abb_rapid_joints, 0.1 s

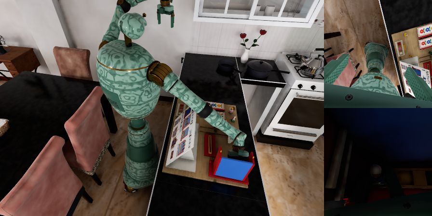R joints 22 57 -56 19 78 -70 -46, 105 -786 52, -53 -42 -74, -64 77 1, 29. L joints 139 12 -108 68 -91 128 -172, 425 71 654, 4 0 -100, 0 -100 0, 110. Torso joints 566. Base. Camera -599 -796 1071, 55 49 -68, 66 -75 -1
T_ROB_R: MoveAbsJ [21.8,57.4,-55.7,19.2,77.6,-70.4,-46.2], vmax, fine, tool0;
T_ROB_R: g_MoveTo 29.4;
T_ROB_L: MoveAbsJ [139.4,12.4,-107.7,67.9,-91.4,127.6,-172.2], vmax, fine, tool0;
T_ROB_L: g_MoveTo 110.0;
Set_torso [565.7];
Set_base [0.0,0.0,0.0];

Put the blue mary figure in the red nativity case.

T_ROB_R: MoveAbsJ [21.5,57.6,-55.7,19.8,77.7,-70.5,-45.9], vmax, fine, tool0;
T_ROB_R: g_MoveTo 36.1;
T_ROB_L: MoveAbsJ [139.4,12.4,-107.7,68.0,-91.4,127.6,-172.2], vmax, fine, tool0;
Set_base [0.0,0.1,0.0];
